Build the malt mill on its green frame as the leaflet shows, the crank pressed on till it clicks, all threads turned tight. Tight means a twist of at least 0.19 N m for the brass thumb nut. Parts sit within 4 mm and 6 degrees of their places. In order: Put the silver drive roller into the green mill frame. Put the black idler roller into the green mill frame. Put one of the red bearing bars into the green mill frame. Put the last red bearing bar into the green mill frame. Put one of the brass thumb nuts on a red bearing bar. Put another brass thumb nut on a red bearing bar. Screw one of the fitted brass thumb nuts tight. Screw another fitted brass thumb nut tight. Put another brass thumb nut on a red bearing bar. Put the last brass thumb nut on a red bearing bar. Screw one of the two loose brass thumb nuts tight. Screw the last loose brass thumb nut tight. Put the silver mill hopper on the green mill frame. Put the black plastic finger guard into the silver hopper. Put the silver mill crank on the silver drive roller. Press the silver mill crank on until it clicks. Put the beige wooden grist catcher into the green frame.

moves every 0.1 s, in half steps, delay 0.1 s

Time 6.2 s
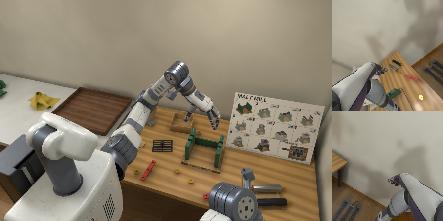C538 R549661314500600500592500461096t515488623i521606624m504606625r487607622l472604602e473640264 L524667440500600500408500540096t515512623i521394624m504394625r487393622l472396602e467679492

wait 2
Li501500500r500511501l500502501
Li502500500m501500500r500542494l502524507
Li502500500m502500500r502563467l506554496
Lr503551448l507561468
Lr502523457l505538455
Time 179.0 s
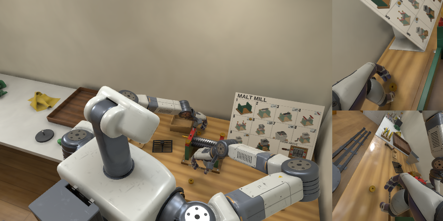C538 R527739438500600500417500555037t515521625i524573625m506573625r490540566l478539560e585660363 L536750518500600500420500440037t515479624i524427625m506427626r490460566l479461560e446667475

R468536495501446499500e475544535
R470534495501450499500e475536532
R476528495500458500500e477530528
R480522497500468500500e480522525
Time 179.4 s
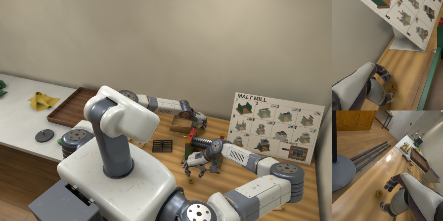C538 R520747437500600500402500521037t515521625i524573625m506573625r490540566l478539560e579668370 L536750518500600500420500440037t515479624i524427625m506427626r490460566l479461560e447667475

R487516498500478500500
R490510498500484500500
hold
hold
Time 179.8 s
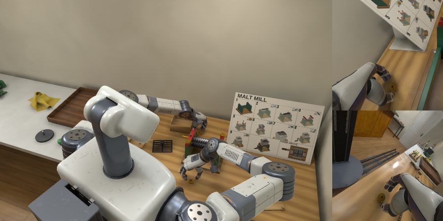C538 R517750436500600500400500505037t515521625i524573625m506573625r490540566l478539560e577670373 L536750518500600500420500440037t515479624i524427625m506427626r490460566l479461560e447667475

hold
R503502500
R503506500 L500504500
R503510500 L499510501
R501512499 L499512501
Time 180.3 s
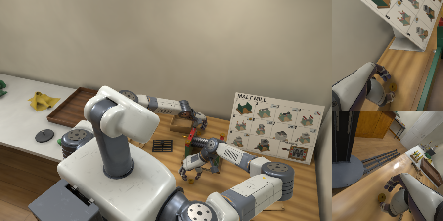C538 R518750436500600500400500505037t515521625i524573625m506573625r490540566l478539560e577671373 L536750518500600500420500440037t515479624i524427625m506427626r490460566l479461560e447668475

R501512499 L500510500
R500510500 L500510500
R500510500 L500512500
R500510500 L499512501
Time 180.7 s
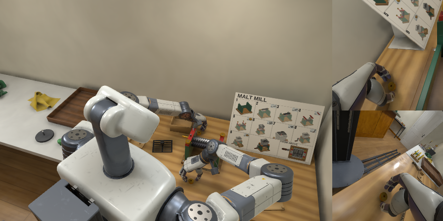C538 R518753436500600500400500505037t515521625i524573625m506573625r490540566l478539560e576672373 L536753518500600500420500440037t515479624i524427625m506427626r490460566l479461560e447670475

R500512500 L500512500
R500510500 L500510500
R500510500 L500508500
R500510500 L501508501
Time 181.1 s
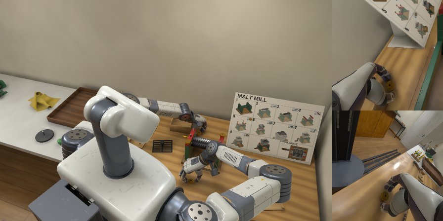C538 R518755436500600500400500505037t515521625i524573625m506573625r490540566l478539560e576674373 L536755518500600500420500440037t515479624i524427625m506427626r490460566l479461560e448671474

R500508500 L500508500
R500508500 L500508500
R500506500 L500508500
R500500500t499499500 L500500500
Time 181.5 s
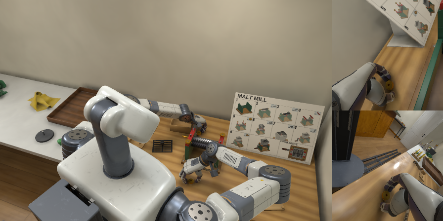C538 R518756436500600500400500506037t516521625i524573625m506573625r490540566l478539560e576675373 L536756518501600500420500440037t515479624i524427625m506427626r490460566l479461560e448672473

hold
hold
hold
hold
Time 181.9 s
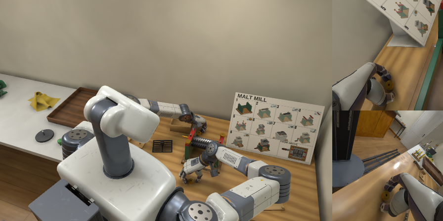C538 R518756436500600500400500505037t515521625i524573625m506573625r490540566l478539560e576675373 L536756518500600500420500440037t515479624i524427625m506427626r490460566l479461560e448672474

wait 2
L500502500
L500506500
hold
L500500500
hold
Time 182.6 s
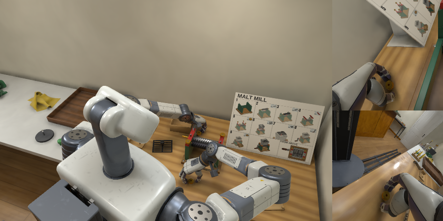C538 R518756436500600500400500506037t515521625i524573625m506573625r490540566l478539560e576675373 L536756518500600500420500440037t515479624i524427625m506427626r490460566l479461560e448672473

hold
hold
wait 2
Rt500506500i500495500m500495500 Lt500495500i500505500m500506500
hold
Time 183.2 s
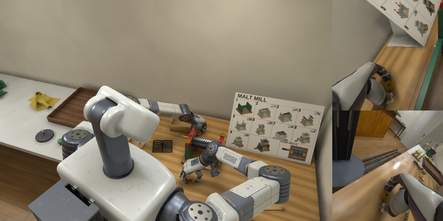C538 R518756436500600500400500506036t515521625i524572625m506572625r490540566l478539560e576675373 L536756518500600500420500440035t515478624i524428625m506428626r490460566l479461560e448672474

Ri500495500m500495500 Lt500495500i500505500m500506500
Rt500505500i500495500m500495500 Lt500496500i500505500m500506500
Rt500505500i500495500m500495500 Lt500496500i500505500m500506500
Rt500505500i500495500m500495500 Lt500496500i500505500m500506500
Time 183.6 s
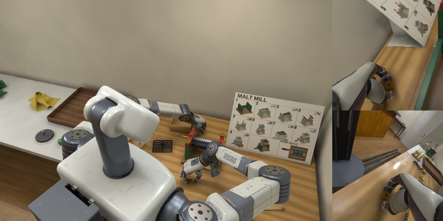C538 R518756436500600500400500506022t515528625i524565625m506565625r490540566l478539560e576675373 L536756518500600500420500440022t515473624i524435625m506436626r490460566l479461560e448672474

Rt500505500i500495500m500495500 Lt499500500i500505500m500501499
Rt500503499i500499499m500499499 Lt500498500i500501500m500502499
Rt501508498i499497499m500497499r500500499l500500499 Lt501491498i499502499m500504498r500500499l500500499
Rt501514495i499495498m500495497r500500497l501500497 Lt502486496i499504498m500507498r500500497l501500497
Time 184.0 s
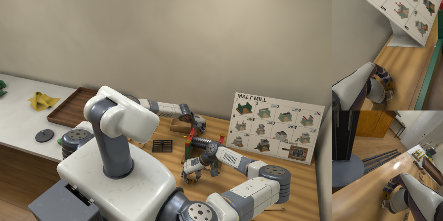C538 R518756436500600500400500505020t515529625i524564625m506563625r490540566l478539559e576675373 L536756518500600500420500440020t515473625i524437626m506438625r490460566l479461559e448672474

Rt501515495i499493498m500494497 Lt501486496i499505498
Rm500493497r500500497l501501497 Li499507498m500507497r500500497l501499497
Ri499492498r500500497l501501498 Lt501487497r500500497l501499497
Rl500500498 Lr500500497
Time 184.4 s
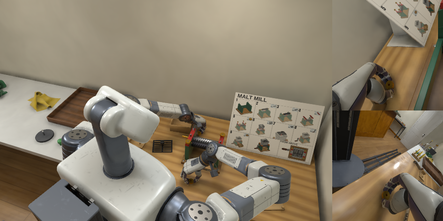C538 R518756436500600500400500506018t515531624i524563625m507563625r490540562l479540556e576675373 L536756518500600500420500440018t515471624i524437625m506439625r490460562l479460556e448672474

Rr500500497l500500498 Lr500500497l500500498
R500490500 L501490499t501486496i499507498r500500497l500500498
R501470501r500501497l500501498 L500468497501498501500m499507498l500500498
R508442506500498500500 L499444496501490501500r500499498l500499498
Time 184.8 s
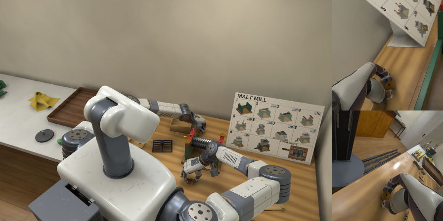C538 R518754437500600500400500505018t515530624i524563625m507563625r490540559l479540553e576673373 L536754518500600500420500440018t515471624i524437625m506439625r490460559l479460553e447670474

R521418513500492500500e511454503 L495428489499472501500
R535398522500488500500r500501498l500501498e511446503 L490422481499458501500
R546388528500486500500e508442506 L489422477500448500500t501486496i499508498m500507497r499499499l500499499
R556388535500482500500e500450514 L489422477500442500500
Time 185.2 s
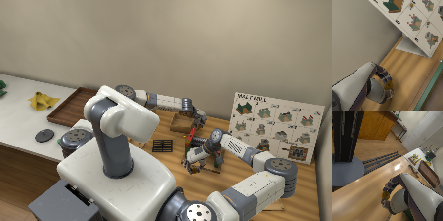C538 R524734441500600500400500498018t515530624i524563625m507563625r490542557l478541551e579663373 L534738515500600500439500421018t515471624i524437625m506439626r490459557l479459551e444659477

R563396539500478500500r499501499e491454522 L489426474500442500500
R570416544500476500500e479464539 L491426476500442500500r500499499
R578446550499474499500e467478549 L489428474499440501500e524458493
R577480548499474499500e456496556 L489434474499440501500e530464491
